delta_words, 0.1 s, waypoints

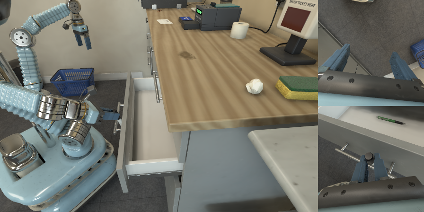R -185 448 508, 64 58 50, 64 -6 -76, 19. L -484 361 1087, 0 100 0, -77 0 64, 94. Camera 527, 0 62 78, 100 1 0

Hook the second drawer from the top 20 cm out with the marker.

R left 21 up 1 near 2 tipaway 0 close 18 L right 0 tipaway 0
